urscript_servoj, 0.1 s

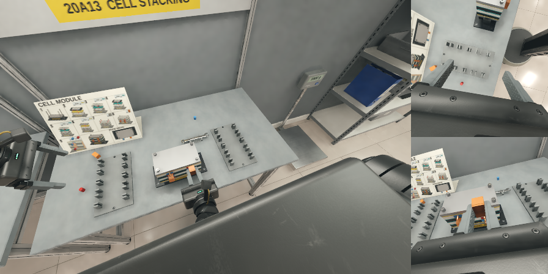R joints -23 -5 -65 133 70 -13 -45, 336 -59 1075, 95 -2 -32, -2 -100 1, 21. L joints 85 65 -74 120 -80 12 57, 450 323 1174, 10 -37 -92, -100 -1 -10, 100. Torso joints 913. Base. Camera 113 -25 1600, 55 -21 -81, -35 -93 0
servoj([-0.3946, -0.0789, -1.1418, 2.3271, 1.2214, -0.2313, -0.7840]) # right
rq_move(206) # right
servoj([1.4835, 1.1280, -1.2915, 2.0901, -1.3915, 0.2041, 0.9913]) # left
rq_move(22) # left
set_torso([0.913])
set_base([0.000, 0.000, 0.0000])

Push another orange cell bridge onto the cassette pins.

servoj([-0.3909, -0.0815, -1.1384, 2.3245, 1.2222, -0.2362, -0.7846]) # right
rq_move(255) # right
servoj([1.4818, 1.1259, -1.2929, 2.0824, -1.3914, 0.2046, 0.9854]) # left
set_base([-0.001, 0.000, -0.0023])
